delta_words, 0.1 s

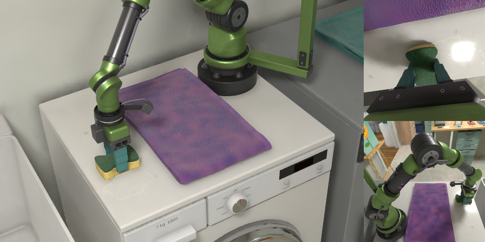R -204 944 1102, 0 100 -1, 50 -1 -87, 47. Camera 966, -3 60 80, 100 5 0

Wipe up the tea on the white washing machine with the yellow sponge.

R left 12 down 1 away 24 tipaway 1 close 2
